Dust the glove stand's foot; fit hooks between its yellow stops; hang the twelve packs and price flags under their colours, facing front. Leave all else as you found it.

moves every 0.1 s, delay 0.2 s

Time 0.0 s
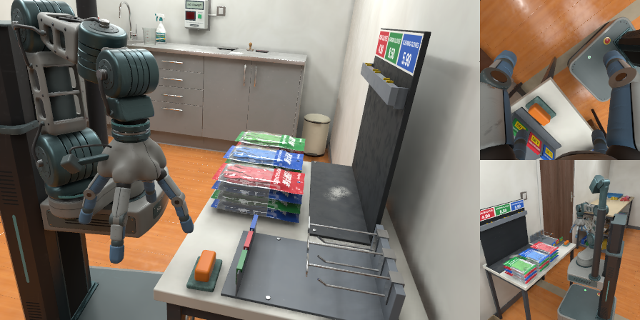C522 R459588382500600500504500600160t500407658i593500658m500593658r407500658e405511428

hold
R500498500
R500494500e500494500
R500489500e500488500
R500483500e500482500
R500478500e500480500
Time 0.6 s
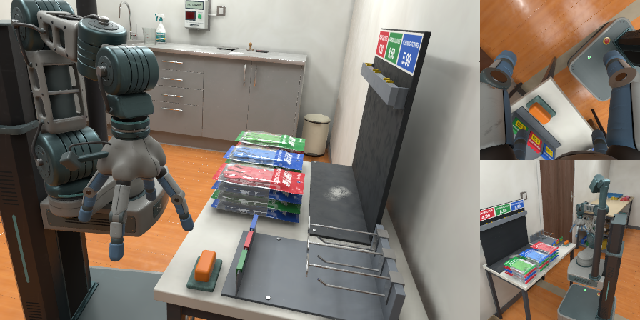C522 R459585382500600500504500600160t500407658i593500658m500593658r407500658e405508428

R500473500e500479501
R500475500e500479500
R500478500e500479500
R500479500e500479500
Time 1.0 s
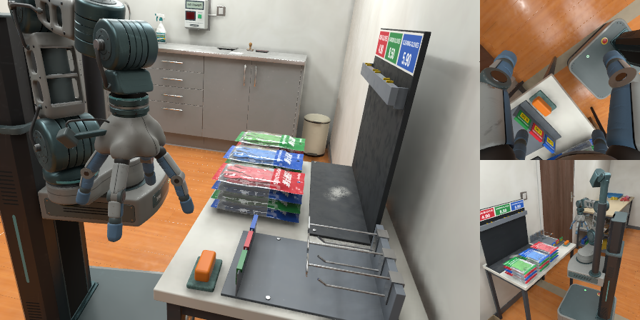C522 R459575382500600500504500600160t500407658i593500658m500593658r407500658e405500428

R500480500e500479500
R500480500e500479500
R500480500e500479500
R500479500e500479500
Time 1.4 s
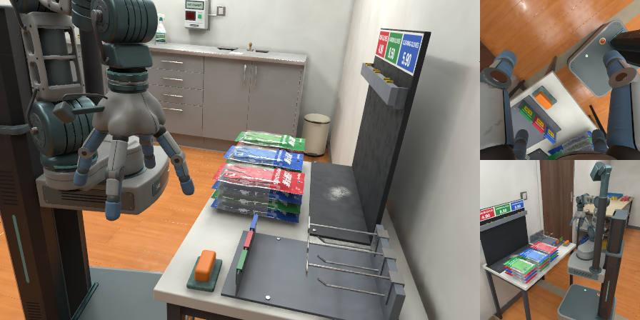C522 R459566382500600500504500600160t500407658i593500658m500593658r407500658e405491428

R500478500e500479500
R500479500e500479500
R500480500e500479500
R500480500e500479500
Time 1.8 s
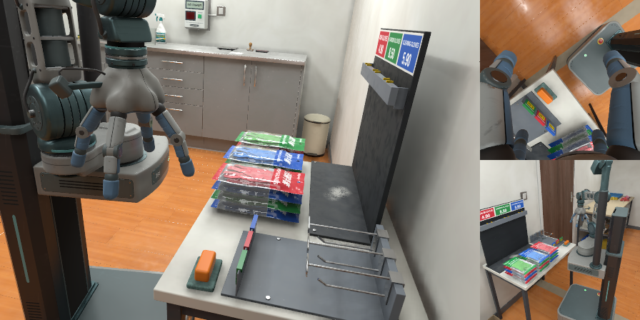C522 R459557382500600500504500600160t500407658i593500658m500593658r407500658e405482428

R500479500e500479500
R500480500e500479500
R500479500e500479500
R500479500e500479500
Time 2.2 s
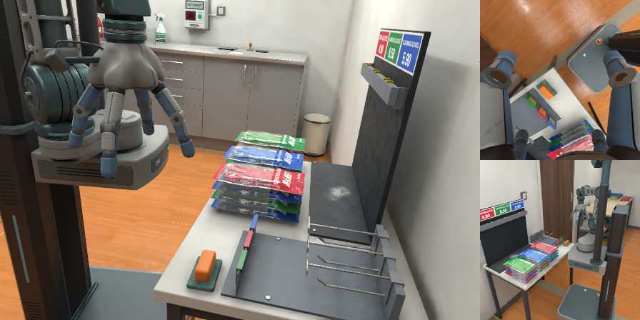C522 R459549382500600500504500600160t500407658i593500658m500593658r407500658e405473428

R500480500e500479500
R500483500e500479499
R501488500e501482499
Re501490500
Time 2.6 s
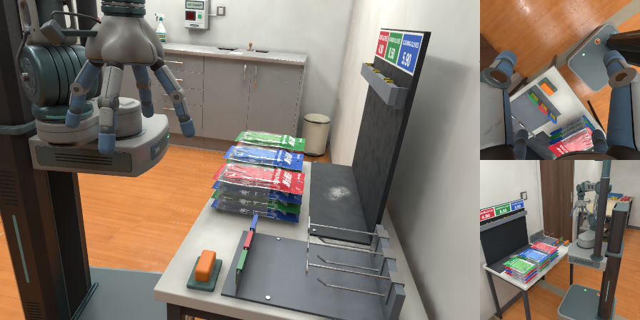C522 R459540382500600500504500600160t500407658i593500658m500593658r407500658e405465428

hold
hold
hold
hold
R500499500
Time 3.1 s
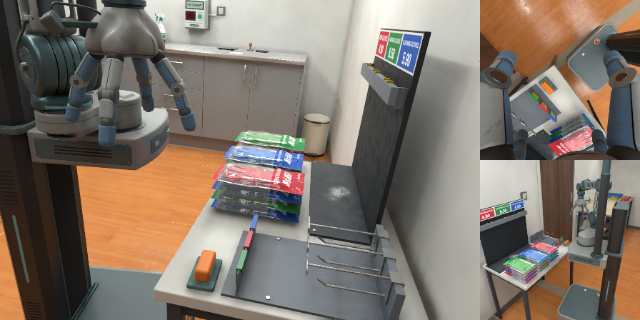C522 R459539382500600500504500600160t500407658i593500658m500593658r407500658e405462428

B500500497
B499500489
B497500479
B496500469
B495500461
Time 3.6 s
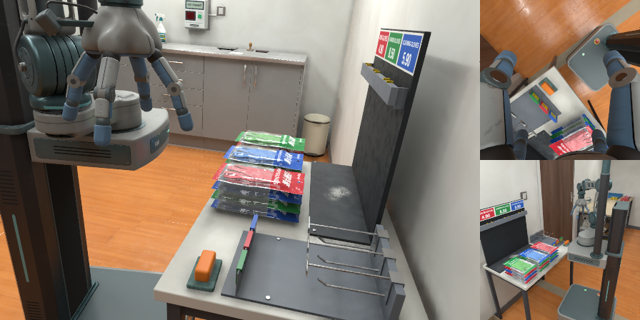C522 R457539380500600500507500600160t500407658i593500658m500593658r407500658e404462428

R499500500 B494500454
B493500447
B492500440
B491501434
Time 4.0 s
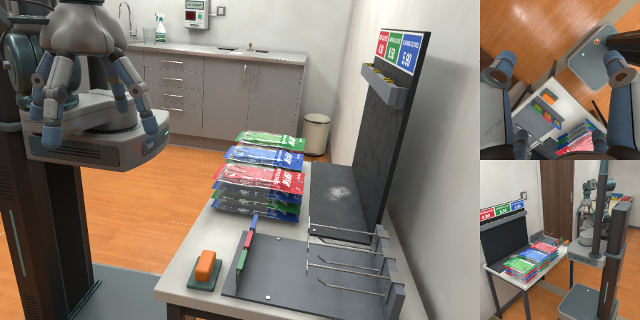C522 R442539375500600500520500598160t500407658i593500658m500593658r407500658e397462429

B491501429
B490501425
B490501422
B489501420
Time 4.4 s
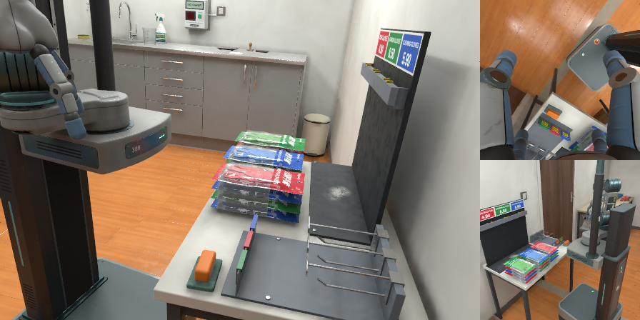C522 R419539370500600500540500592160t500407658i593500658m500593658r407500658e386462433

B489501419
B489501418
B490501419
B490501421
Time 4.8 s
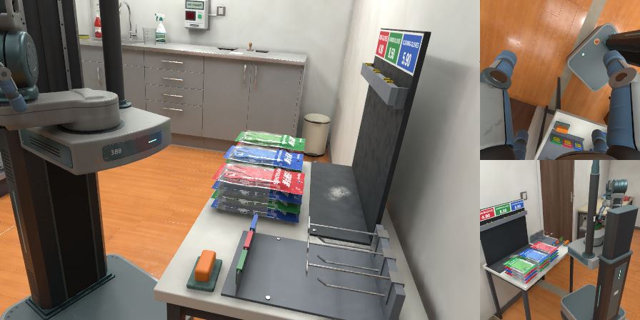C522 R391539371500600500561500579160t500407658i593500658m500593658r407500658e374462440

B490501425
B490501429
B491501434
B492501440
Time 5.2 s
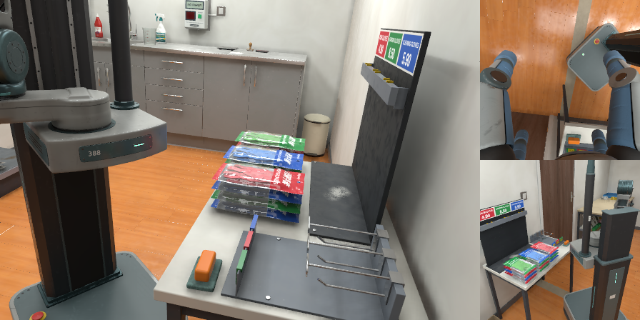C522 R365539378500600500578500563160t500407658i593500658m500593658r407500658e365462449

B493501446
B494501453
B495501461
B496501470
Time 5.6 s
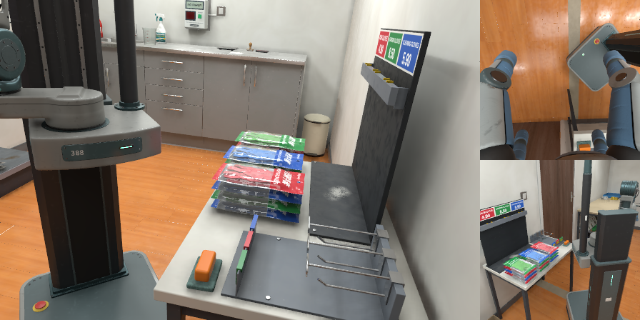C522 R348539387500600500587500549160t500407658i593500658m500593658r407500658e360462457

B497500479
B499500487
R501500499 B498500496
B492500507
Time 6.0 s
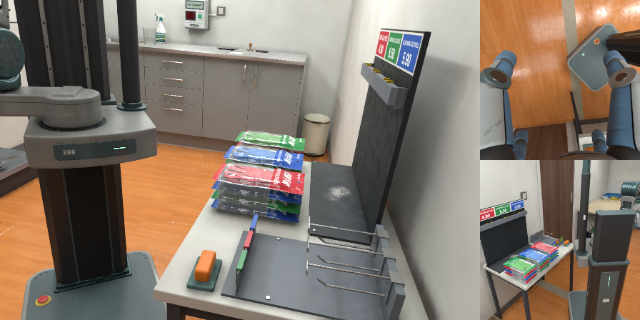C522 R342539391500600500591500542160t500407658i593500658m500593658r407500658e359462460

B480500519
B467499531
R500499502 B455499542
B447498548
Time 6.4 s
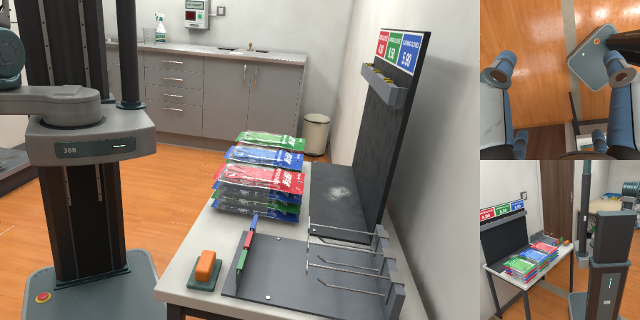C522 R342539396500600500589500546160t500407658i593500658m500593658r407500658e356462466

B441497553
R500500500 B438497556
B437497555
B439497553
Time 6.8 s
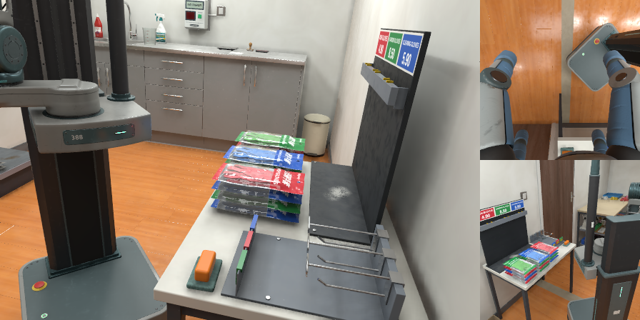C522 R343539411500600500581500559160t500407658i593500658m500593658r407500658e345462483

B444497549
B453497541
B463498532
B475499520
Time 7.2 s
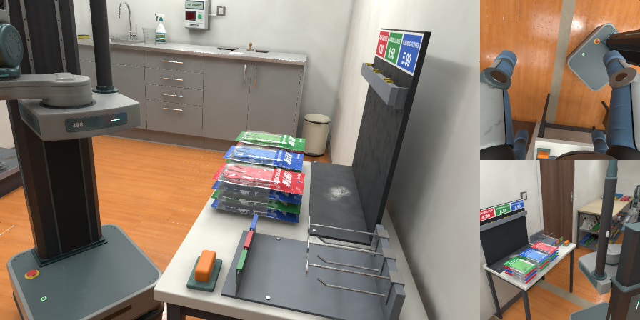C522 R340539427500600500571500570160t500407658i593500658m500593658r407500658e333462497

R500500499 B488499508
R500500499 B499499506
B507499513
B514499527
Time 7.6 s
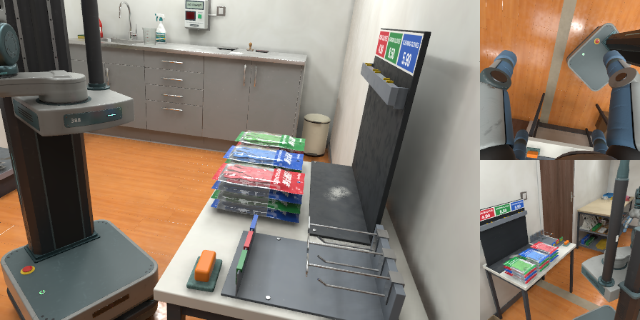C522 R340539430500600500568500573160t500407658i593500658m500593658r407500658e329462501

B520500542
R502500499 B525500554
B529501563
B533501570
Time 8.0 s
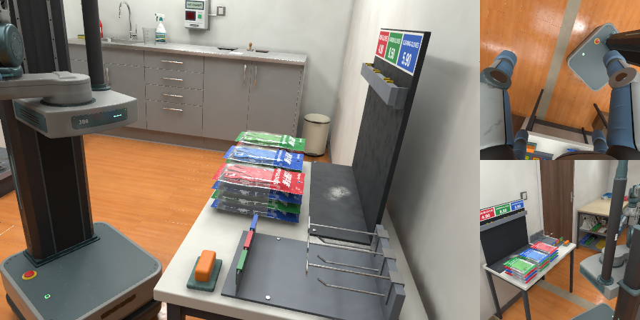C522 R356539424500600500560500580160t500407658i593500658m500593658r407500658e338462493

R501500500 B536502577
B537502580
B537503581
B536503578
